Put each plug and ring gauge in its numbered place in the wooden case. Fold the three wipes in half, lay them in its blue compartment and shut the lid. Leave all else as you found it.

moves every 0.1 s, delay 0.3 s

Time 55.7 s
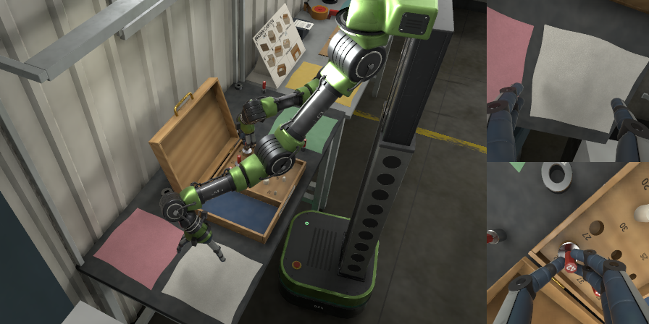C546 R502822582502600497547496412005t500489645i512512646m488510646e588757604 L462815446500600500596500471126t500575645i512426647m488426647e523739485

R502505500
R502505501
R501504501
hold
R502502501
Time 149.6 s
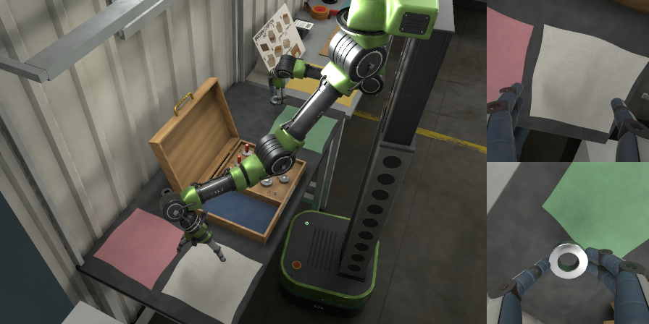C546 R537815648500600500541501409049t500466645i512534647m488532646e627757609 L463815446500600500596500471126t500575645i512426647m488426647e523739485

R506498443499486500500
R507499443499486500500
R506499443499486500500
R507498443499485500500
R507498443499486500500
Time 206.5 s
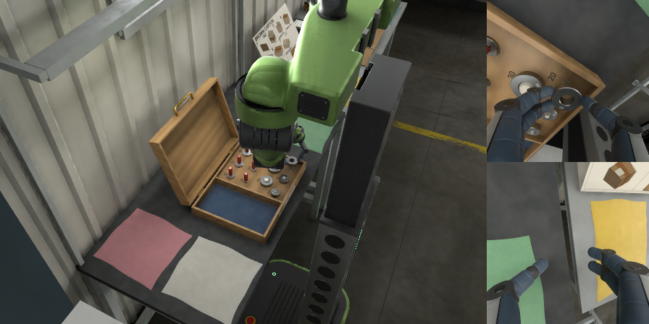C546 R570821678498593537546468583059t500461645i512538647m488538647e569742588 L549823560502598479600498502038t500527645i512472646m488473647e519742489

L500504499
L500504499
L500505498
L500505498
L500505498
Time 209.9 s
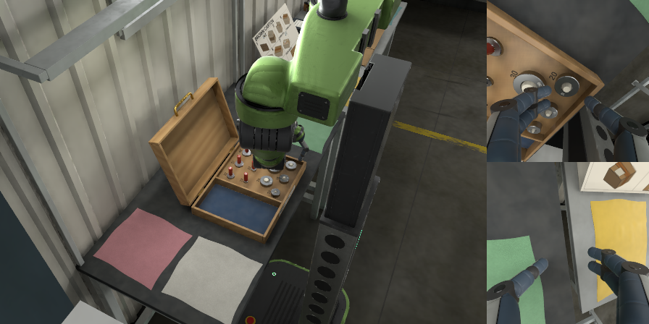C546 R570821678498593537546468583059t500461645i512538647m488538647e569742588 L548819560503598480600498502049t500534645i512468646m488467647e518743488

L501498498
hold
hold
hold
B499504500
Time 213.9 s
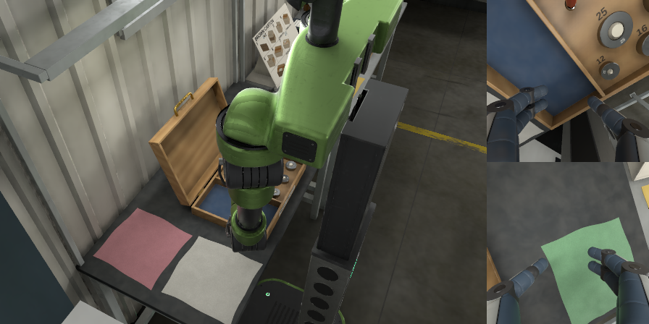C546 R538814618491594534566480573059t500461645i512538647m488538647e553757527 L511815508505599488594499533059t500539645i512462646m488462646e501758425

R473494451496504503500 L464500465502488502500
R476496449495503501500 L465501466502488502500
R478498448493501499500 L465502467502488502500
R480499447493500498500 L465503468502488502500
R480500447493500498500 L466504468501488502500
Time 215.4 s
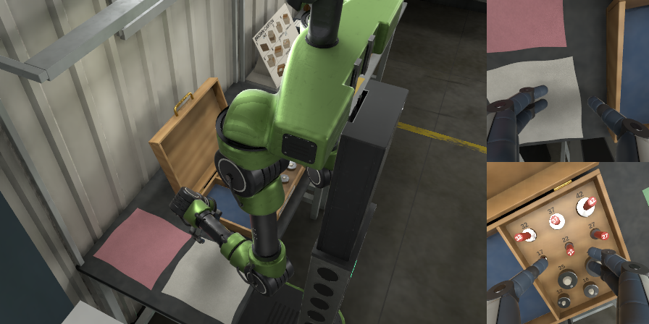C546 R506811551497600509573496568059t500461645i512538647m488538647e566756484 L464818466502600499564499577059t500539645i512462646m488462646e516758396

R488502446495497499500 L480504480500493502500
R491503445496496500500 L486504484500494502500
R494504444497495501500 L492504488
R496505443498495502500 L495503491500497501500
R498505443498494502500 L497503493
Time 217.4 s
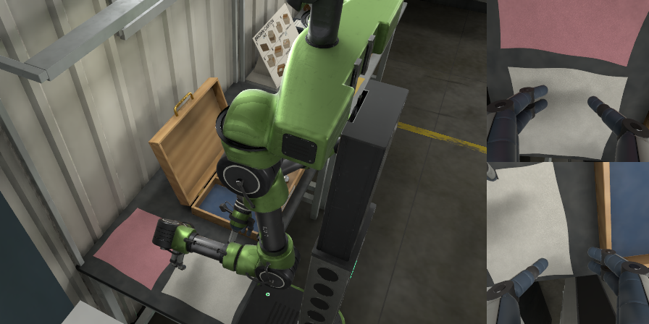C546 R495819459498600496552505585059t500461645i512538647m488538647e580754522 L449825449500600499546501589059t500539645i512462646m488462646e521757400

R495511446503497499500 L500504499
R496512451502497498500 L501505499
R497513460502497499500 L501507500
R498515471501498499500 L501509500
R500517483 L501512501
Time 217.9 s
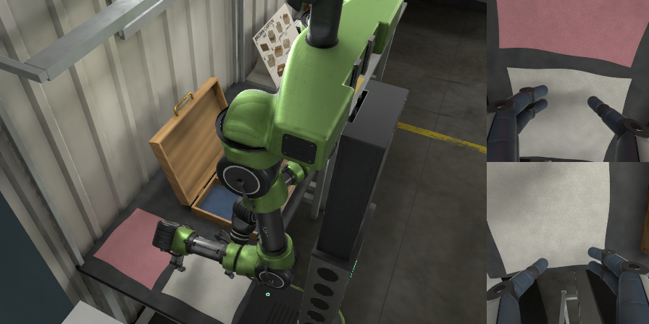C546 R492824433500600500547500588059t500461645i512538647m488538647e559759512 L449827448499600499545501589059t500539645i512462646m488462646e520757401

R501519492 L501514501
R501518497500500500500 L501513501
R501516499 L501512500
R500512500 L500509500
R501509501 L501506500
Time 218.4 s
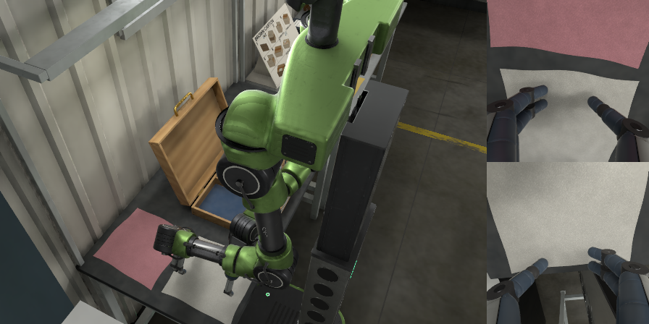C546 R492831425501600502545498589059t500461645i512538647m488538647e553759506 L449832448500600499545501589059t500539645i512462646m488462646e519758401

L501503500
R501502500 L501501500
R501501500
hold
hold
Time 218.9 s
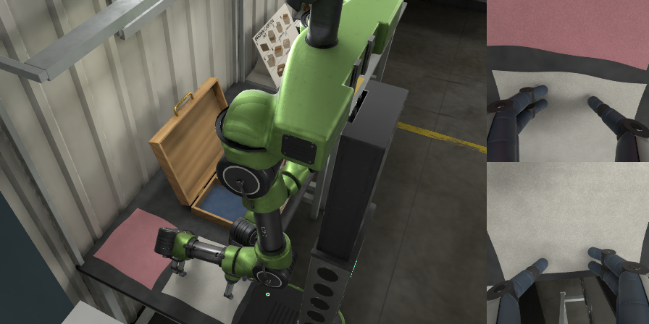C546 R492835425501600502545498589059t500461645i512538647m488538647e553759506 L449835448499600499545501589059t500539645i512462646m488462646e519758401

hold
hold
hold
R501500502 L501500502
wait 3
L501499500
hold
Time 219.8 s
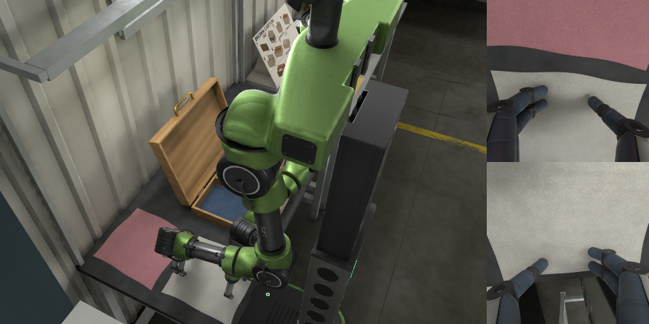C546 R492835426501600502545498589059t500461645i512538647m488538647e553759506 L449835448499600499545501589059t500539645i512462646m488462646e519758401

hold
R501501501 L501501501
R502504501 L501504501
R502506502 L501505502
R502506501 L501505501
R501504501 L501504501
R501504501 L501503500
R501503500 L501503500500499500500
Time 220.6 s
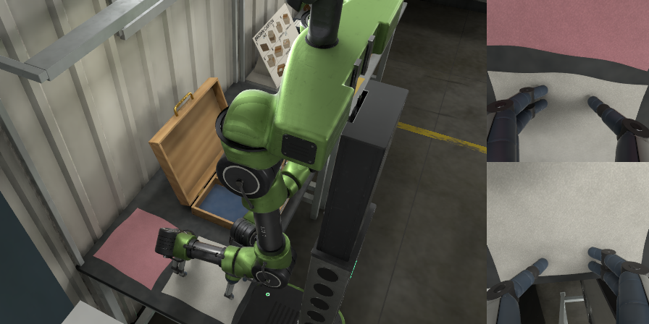C546 R492836426501600502545498589059t500461645i512538647m488538647e553759506 L449836449499600499545501589059t500539645i512462646m488462646e519758401

R501503500 L501503500
Rt500499501 L501503500
Lt500501501
hold
Rt500498501
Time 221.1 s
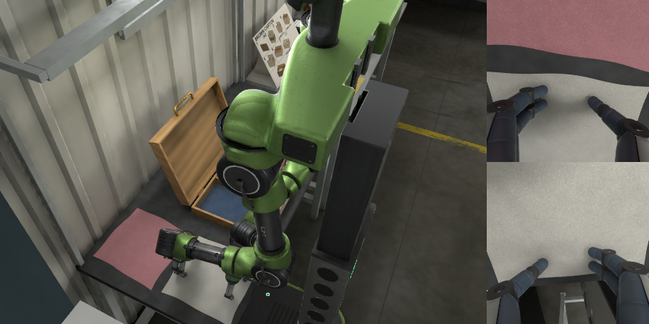C546 R492837426500600501545499589059t500462645i512538647m488538646e553759506 L449837449499600499545501589059t500538645i512462646m488462646e518758401

L500503500499500500500t500502501i500500501
L500502500
Rt500497500 Lm500501501
Lm500501500
Rm500499500 Lt500503501
Rt500497501
Rt500496501
R501502501
Lt500504500m500499500
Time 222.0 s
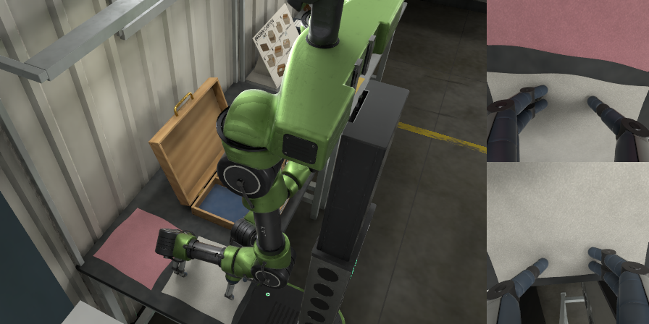C546 R492837426500600501545499589059t500462645i512538647m488538646e553759506 L449837449500600499545501589059t500538646i512462647m488463647e518758401

Rt500503500i500496500m500496500 Lt500497500i500505500m500504500
Rt500505500i500495500m500495500 Lt500495500m500505500
Ri500495500m500495500
Rt500505500i500495500m500495500 Lt500495500i500505500m500505500
R501503501t500505500i500495500m500495500 L500502499t500500499i500505500m500505500
Rt500501500i500495500m500495500 Li500506500m500505500
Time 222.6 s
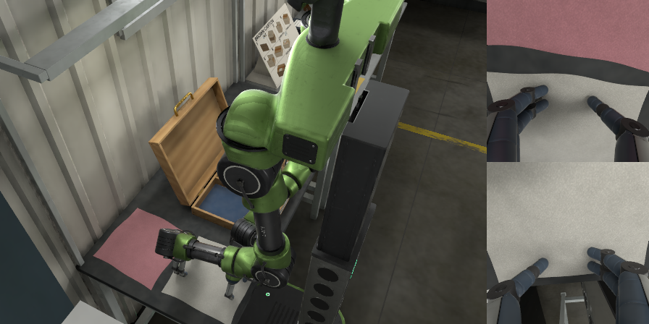C546 R492837426500600501545499589056t500462646i512536647m488536647e553759506 L449837449500600499545501589057t500538646i512463647m488465647e518758401

Ri500495500m500495500 Lm500505500
Ri500495500m500495500 L501502500m500505500
Ri500495500m500495500 Lt500500501i500506500m500505500
Ri500495500m500495500 Lm500505500
Ri500494500m500495500 Lm500505500
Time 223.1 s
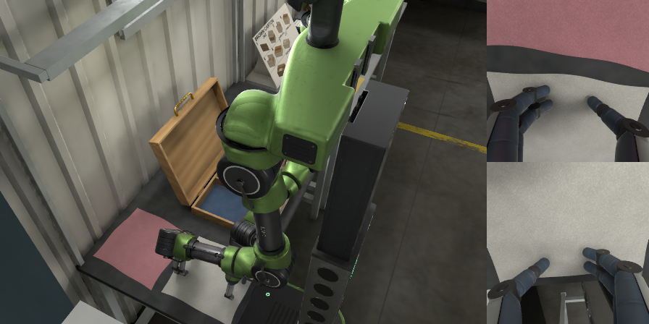C546 R492837426500600501545499589049t500464646i512530647m488530647e553759506 L449837449499600499545502589052t500538645i512465647m488471647e518758401

Rt500501500i500494500m500494500 L501503500i500506499m500505500
R501502501 Li500506499m500505500
Rt500501500i500498500m500494500 Lm500505500
Ri500499499m500494500 L501502500t500501500i500505500m500505500
Rm500494500 Li500505500m500505500
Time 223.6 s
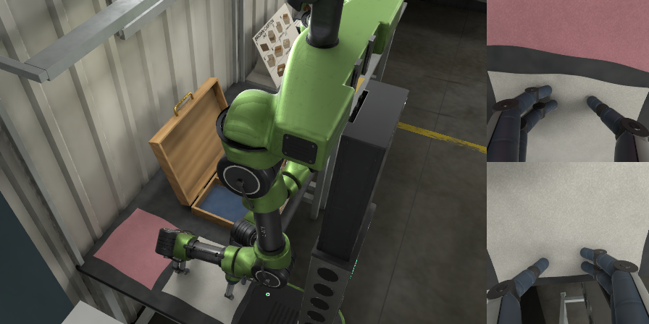C546 R492837426501600501545499589047t500462646i512526647m488526647e553759506 L449837449499600499545501589047t500537646i512468647m488479647e518758401

Rm500494500 Lm500505500
Rm500493499 L501503500i500505500m500505500
Rt500505499i500497499m500495498 Li500505500m500506500
Rt500514497i500490497m500489496 Li500505500m500501499
Rt500522495i500484496m500485494 L501502500i500505500
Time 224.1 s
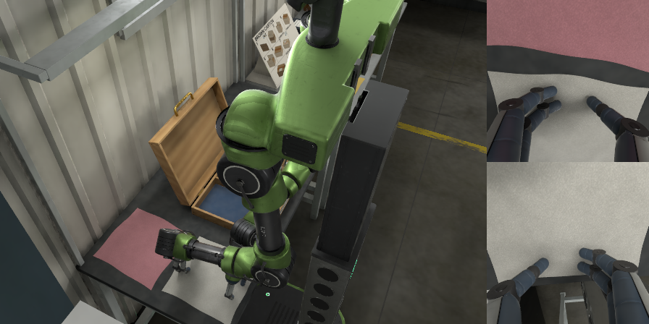C546 R492837426501600501545498589043t500462646i512525646m488521647e553759506 L449837449499600499545501589040t500537645i512477646m488484647e518758401

Rt500522494i500484495m500485494 Li500505500
Rt500517495i500487496m500487496 Li500505500
Rt500497504i500503504m500504505 L501500501i500505500
Rt500494506i500505505m500506506 Li500505500
Rt500495505i500504505m500505505 Li500506499
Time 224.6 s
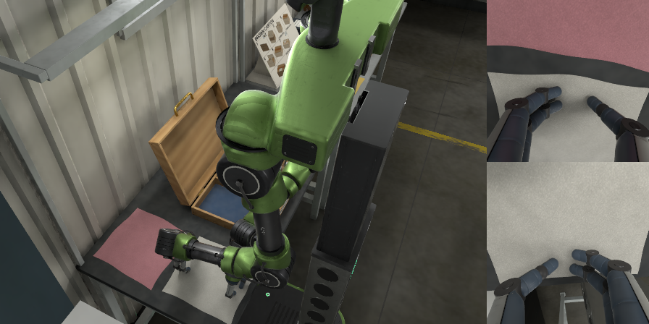C546 R492838426501600502545498589011t500481641i512512643m488506642e553759506 L449837449500600499545501589036t500537645i512483647m488485646e518758401

Rt500500503i500498502m500499502 Li500506499
Rt500502502i500496501m500497501 L500500500m500499500
Rt500503501i500495500m500496500 Li500505500
R501501501t500498500i500507499m500512500 L500499500t500493500i500484501m500485501
R501498501500500500500t500488499i500517499m500521499 L501496500501500500500t500501500i500472500m500477500
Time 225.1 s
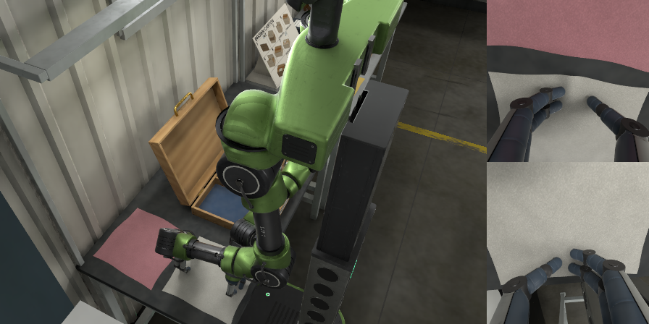C546 R492837426501600501545498589009t500483645i512512647m488507646e553759506 L449837449499600499545501589033t500537645i512488646m488485646e518758401

R501494501t500476499i500523500m500527500 L501493500t500511500i500465500m500471500
R500493500t500468498i500527500m500529500 Lt500522500i500467500m500471500
Rt500472499i500529500m500530500 L501496501t500527500i500468500m500471500
Rt500475500i500530500m500530500 Lt500526500i500470500m500472500
Rt500480501i500526500m500526500 L501499500t500518500i500477499m500479499
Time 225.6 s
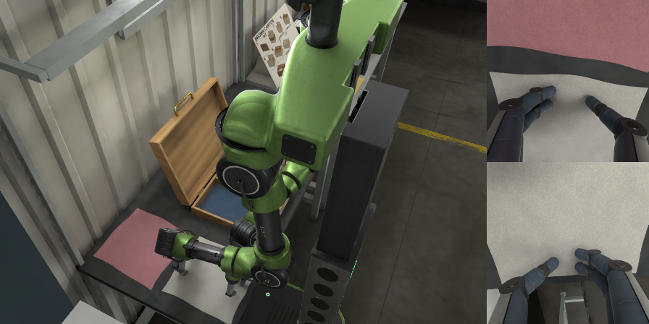C546 R492836426501600501545499589031t500474645i512522646m488521646e553759506 L449836449500600499545501589053t500538646i512469647m488466647e518758401

Rt500480501i500523500m500523500 Lt500511500m500487499
Rt500486501 Lt500507499i500494499
Rt500490500i500511499m500511499
Lt500502500
hold
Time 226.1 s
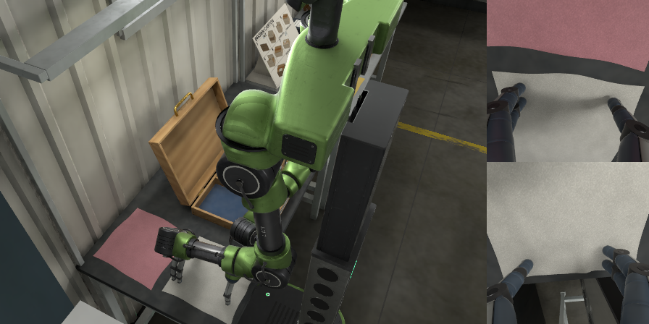C546 R492835426501600501545499589110t500435646i512563647m488563647e553759506 L449835449500600500545501589126t500571646i512428647m488428647e519758401

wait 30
R501500500 L501500501
R501503500499500500500 L501502501
R501505500 L501505501
R501505500499500501500 L501505501
R501504500 L501504500
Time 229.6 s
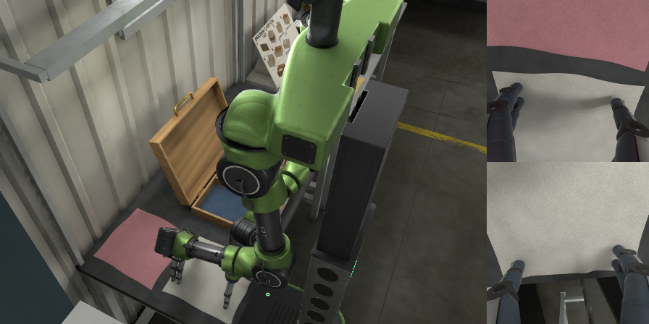C546 R492835426501600501545499589126t500425646i512574646m488574646e553759506 L449835449500600500545501589126t500575646i512426646m488426647e519758401

R501503500 L501503500
R501503501 L501503500
R501503500 L501503500
hold
R501503500 L501502500
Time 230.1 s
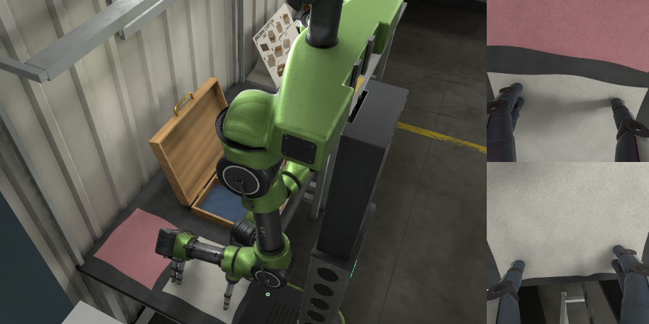C546 R492837426500600500545500589126t500425646i512574646m488574646e553759506 L449837449500600500545501589126t500575646i512426646m488426647e518758401

R501502501
Li500501500
Rm500500501 Lt500500499
hold
Ri500500501
Rt500499500 Li500501501
R501502501
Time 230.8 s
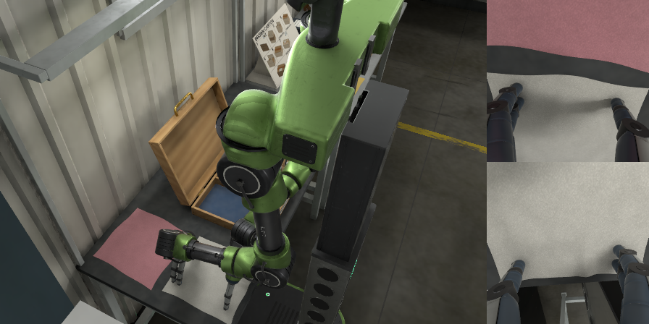C546 R492838426500600500545500589126t500425646i512574646m488574646e553759506 L449838449500600500545500589126t500575646i512426646m488426646e518758401

Rt500499499i500499500 Lt500500501
hold
Li500502501
hold
Rm500499499
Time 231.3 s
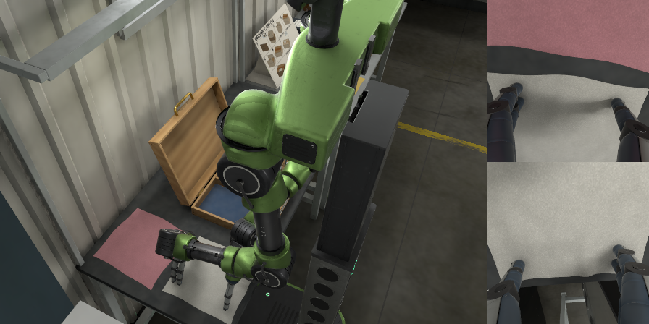C546 R492838426500600500545500589126t500425645i512574647m488574647e553759506 L449838449499600500545501589126t500575645i512426647m488426647e518758401

R501501501501500499500 L501502500500500499500
hold
Rt500501501
R501502500m500501500
Li500502500
hold
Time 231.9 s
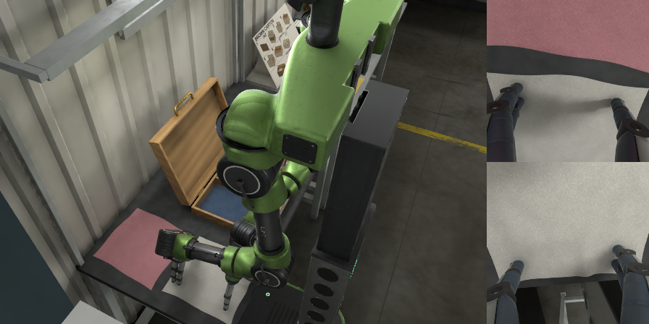C546 R492838426501600501545499589126t500424645i512574647m488573646e553759506 L449837449500600500545500589126t500575646i512426647m488426647e518758402

hold
Rt500501501
Li500502501
hold
Rt500501500
hold
Lt500500499
Rt500506500i500495500m500494500 Lt500495499i500507501m500505500
R501502501t500512500i500488500m500487500 Lt500488500i500513501m500512500
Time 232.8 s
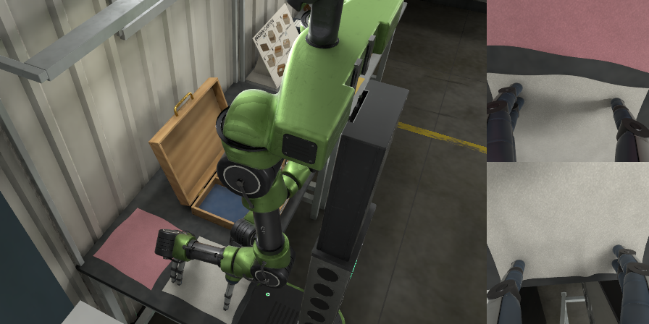C546 R492838426500600500546500589126t500425646i512574647m488574646e553759506 L449838449500600500545500589126t500575646i512425646m488426646e518758402

Rt500513500i500488500m500487500 Lt500487500m500513500
Rt500514501i500488500m500489500 Lt500488500i500513500m500513500
Rt500509502i500495501m500495501 Lt500492502i500506502m500505502
Rt500518503i500487502m500487502 Lt500483502i500515502m500513502
Rt500527502i500481502m500480502 Lt500474501i500522502m500521502
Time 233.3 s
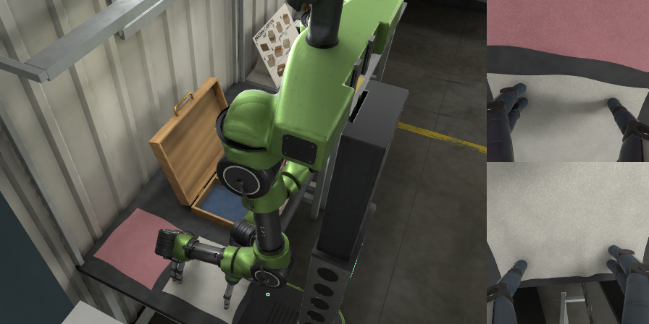C546 R492838426501600501546499589116t500431645i512565647m488564646e553759506 L449838449500600500545500589117t500567645i512432646m488434646e518758402

R501503502t500527501i500480501m500480501 Lt500474500i500522501m500521501
Rt500522499i500483500m500483500 Lt500479499i500519500m500519500
R501504502t500513498i500489499m500488499 Lt500487498i500515499m500514499
R501503502t500509498i500490498m500490498 L502503500i500513499m500513499
Ri500491499m500491499 L502502500i500511499m500511499
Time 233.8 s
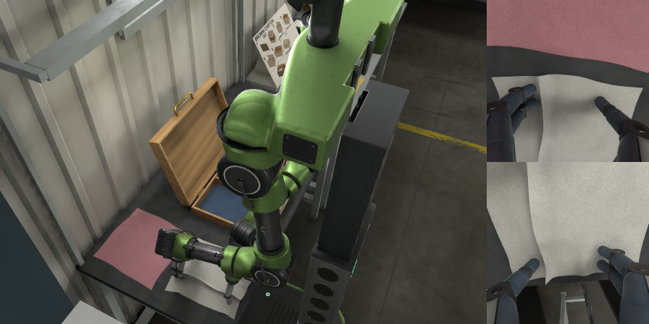C546 R492837426500600501545499589081t500451647i512550648m488549648e552759505 L449837449500600500545500589080t500546646i512448647m488448648e518758402

R501501501i500493499m500492499 Li500510500
Rt500504500i500496500m500495500 Lt500500501
R502502502 Lm500506500
L502502501
hold
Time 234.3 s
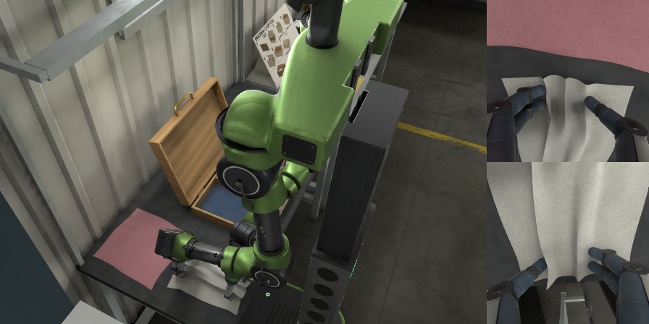C546 R492837426501600501545499589058t500462645i512538646m488537646e552759505 L449837449500600499545501589057t500533644i512459646m488460646e518758401

Rt500502500 Lt500501500
hold
Rt500501500
Li500506500
Lt500501500
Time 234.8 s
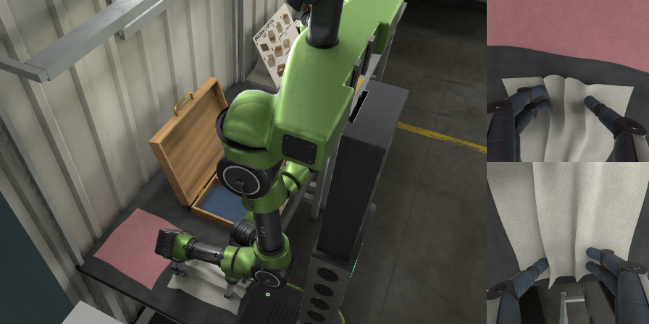C546 R492837426501600501545499589055t500462645i512535646m488534646e553759506 L449837449500600499545501589055t500534645i512459646m488465646e518758402

Rm500500501 Lm500499500
hold
R501500500500500500500
Lt500501500
hold
hold
hold
R501500500
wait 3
R501501501t500499501i500501501m500501500 L502498501
R501503502t500488503i500512503m500512502 L502493501
Rt500472503i500529502m500527502 L502489500
Rt500464500i500535500m500534501 L501486500
R502505502t500468497i500533498m500532498 L500486500t500509500i500494500m500493500
Rt500481496i500529493m500531494 L500487500t500518500i500485500m500484500
Rt500494498i500510497m500531491 Lt500523500i500479500m500479500
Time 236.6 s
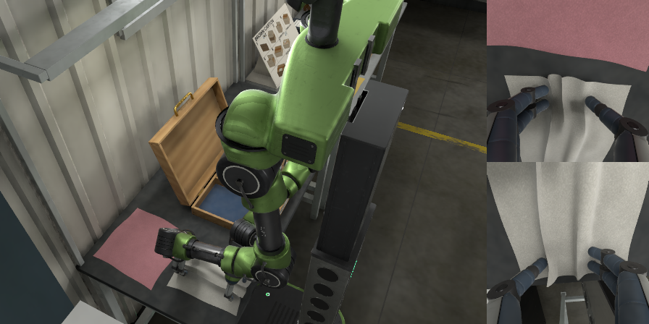C546 R492837426500600500545499589069t500455648i512541649m488541649e553759506 L449836449500600500545500589053t500535645i512464647m488464646e518758401

Ri500502499m500525490 L501495501i500483500m500483500
Ri500497501m500507496
Rt500503501i500497501m500493503
Rm500489505
R501499500t500504502i500498501m500491504 Lt500493500i500505500m500506500
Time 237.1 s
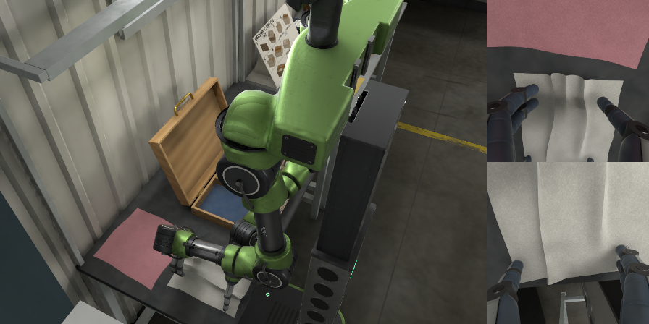C546 R492838426501600501546499589126t500423644i512577645m488583643e553759506 L449831449500600500545500589093t500556646i512446647m488446647e519758401

R501498500i500498501 Lt500487500i500511500m500512500
R501496500t500504502i500498501 Li500511500m500512500
R501493501 Lt500488500i500511500m500512500
R501489501 Lt500488500i500512500m500512500
R501486501t500499500 L500499499t500488500i500512500m500512500
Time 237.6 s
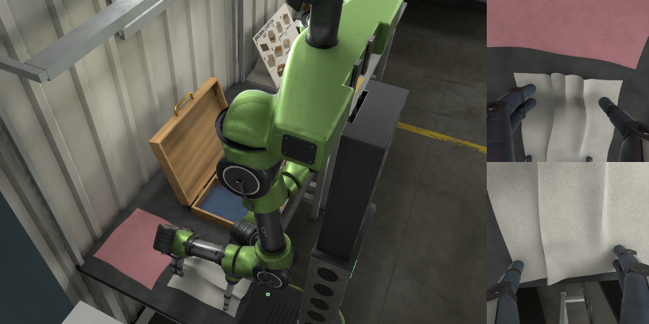C546 R492838426501600501545499589126t500424645i512575646m488575646e553759506 L449831449500600500545500589089t500553645i512447647m488447647e519758401

R501485502t500498499 Lt500488500i500512500m500512500
R502486504 Lt500488500i500512500m500512500
R504488507 Lt500488500i500512500m500512500
R506492511501500499500 L500499500t500488500i500512500m500512500
R508495514502500499500 Lt500488500i500513500m500512500
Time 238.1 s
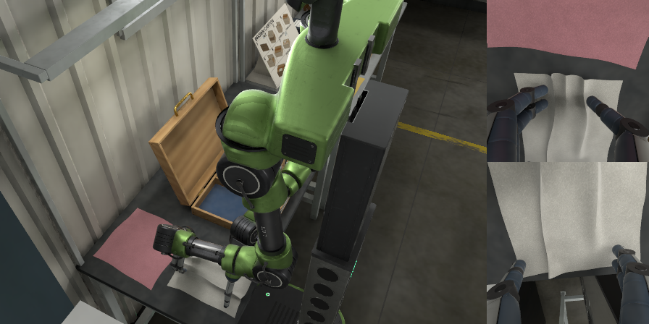C546 R492833427501600501545499589126t500425646i512574647m488574646e554759507 L449831449500600500545500589050t500533645i512465647m488466647e519758401

R510497517502500499500 Lt500499500i500502500m500501500
R510499518502500499500 Lt500493497i500506498m500506498
R510500518502500499500 L500499499t500497500i500505500m500505500
R509501516502500499500 Lt500492498i500507498m500507498
R507503513502500500500 Lt500488496i500510497m500510497
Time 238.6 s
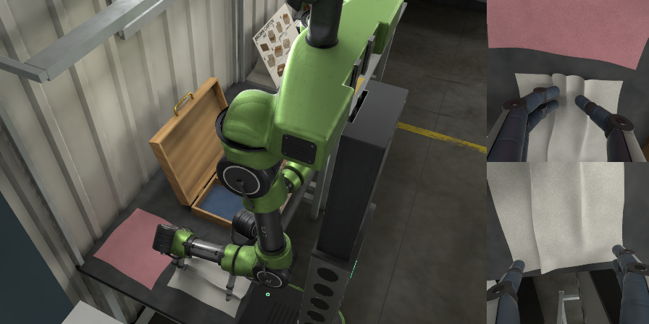C546 R494830431502600502545497589126t500425645i512574647m488574646e557759510 L449831449500600500545500589022t500519646i512480647m488480647e519758401

R506505510502500500500 Lt500502501i500499500m500499500
R503507505 L500499499t500497499i500503499m500503499
R502509503 Lt500506503i500496502m500496502
R501510501 Lt500497499i500502500m500502500
R501509500 Lt500493497i500506498m500505498
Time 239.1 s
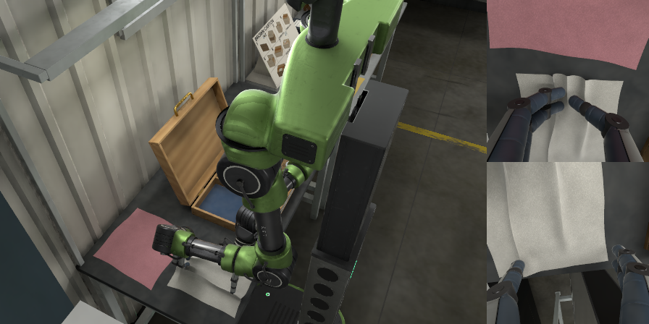C546 R498831437502600505545495589126t500425645i512574647m488574646e560759514 L449831449500600500545500589004t500510642i512488644m488488644e519758401

R501506500 L500499500t500503501i500499501m500499501
R501504500
L500499499
hold
Rt500502501
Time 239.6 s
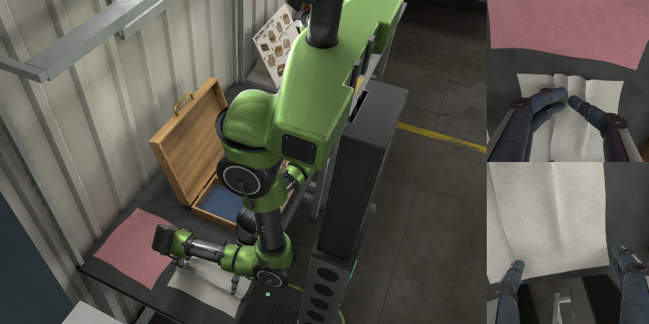C546 R498834438502600505545494589126t500424645i512574647m488574646e560759514 L448830448500600500545500589002t500509642i512489644m488489644e519758401

hold
Rt500503502
L500500500
Rt500504502 L500501500
L500503500
Rt500504501 L500505500
Rt500504501 L500507500
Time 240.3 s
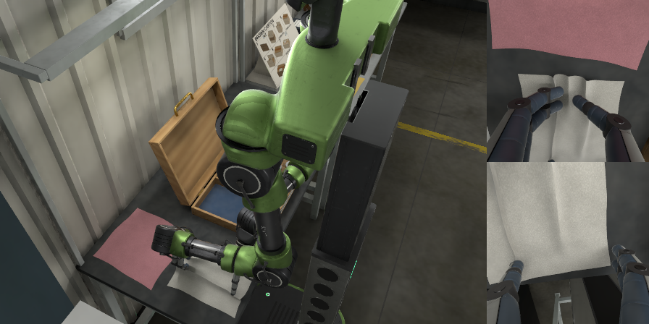C546 R498835438502600505545495589126t500423645i512574647m488574646e560759514 L448830448500600500545500589013t500516645i512485646m488486646e519758402

L501508500
L501508499
Rt500504502 L501507500
L501506500
L501504500
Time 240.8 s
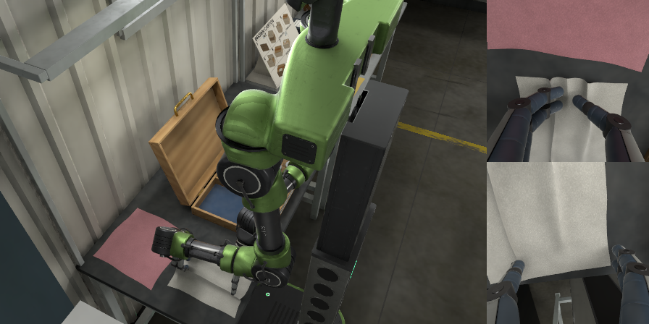C546 R498834438502600505545495589126t500425645i512574647m488574646e560759514 L448833448501600500545500589013t500516645i512485646m488486646e518758402

L501503500
hold
Rt500503501
hold
hold
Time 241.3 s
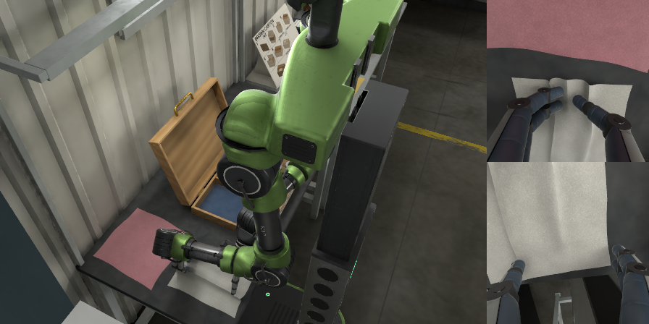C546 R498834438502600505545495589126t500425646i512574647m488574646e560759514 L448835448500600500545500589013t500516645i512485646m488486646e518758402

hold
R502501502502499499500 L501500500501500501500
R503501504502499498500t500502501 L501501500
R503501505
R503501506 L500502500
R503501505
R503501505 L500502500
R503500505
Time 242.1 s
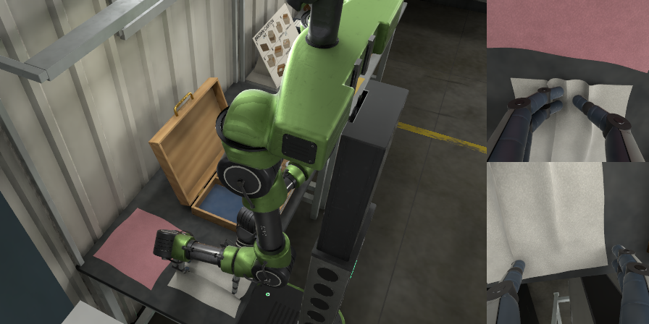C546 R499834439503600505545494589126t500425646i512574647m488574646e561759515 L448836448500600501545500589013t500516645i512485646m488486646e518758402

R503499505t500499499 Lm500499500
R503500505t500498499 L501502500
R503501504 Lm500498501
R503501504
R503501505
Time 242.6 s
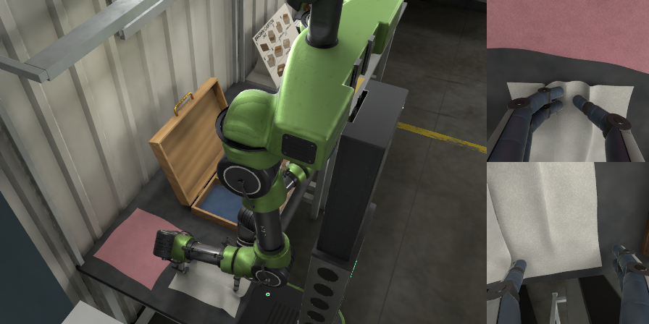C546 R500835441504600506545493589126t500427646i512574647m488574646e562759516 L448836448500600501545500589013t500516645i512485646m488486646e518758402

R503502505
R503502505 Lm500496501
hold
Lm500496502
Lm500495502
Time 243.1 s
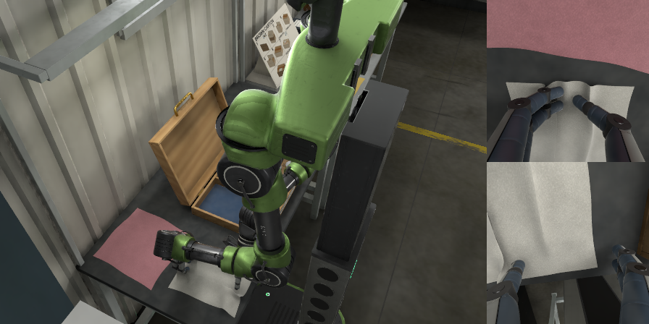C546 R501835443504600506545493589126t500425646i512574647m488574646e563758517 L448837448500600501545500589012t500516645i512485646m488487646e518758402

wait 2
R500499500 L500499499t500507500i500494500m500489501
R500498500 L500497499t500515500i500485500m500478501
R500495500 L500494499t500522500i500478500m500467499
R501493500 L501490500t500526500i500473500m500460496
R501491500 L501487500t500528500i500472500m500457493
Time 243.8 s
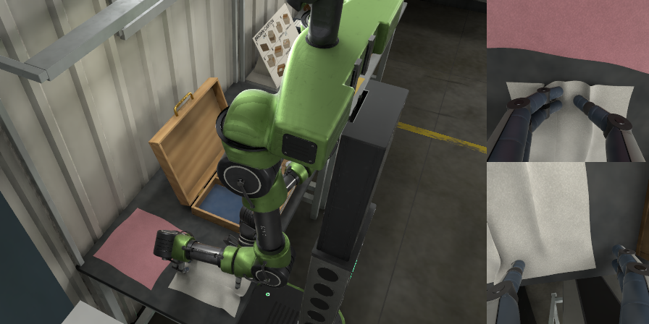C546 R501835444504600506545493589126t500425646i512574647m488574646e564758518 L448836448500600500545500589019t500519645i512483647m488482647e518758402

R501490500 L501485500t500529500i500471500m500474498
R501489499 L501486500t500526500i500474500m500483501
R500490499 L501488500499500500500t500522500i500481500m500498504
R500492498499500501500 L502492501i500488499m500497502
R500495498 L502495502498499501500i500493499m500499501
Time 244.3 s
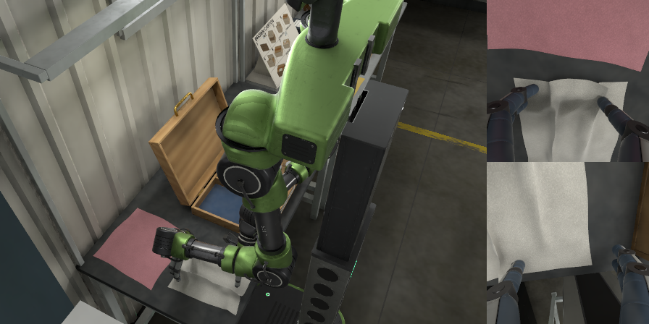C546 R501832444504600506545493589126t500425646i512574647m488574646e564758518 L448831448500600501545500589110t500562646i512440648m488429644e519758402

R500497498498500501500
R499498497498499501500 L502498502498499501500
R499498497497499502500 L503499501498499501500
R498499496497499502500 L503499501498499501500
R499499497497500502500 L503500502498500501500
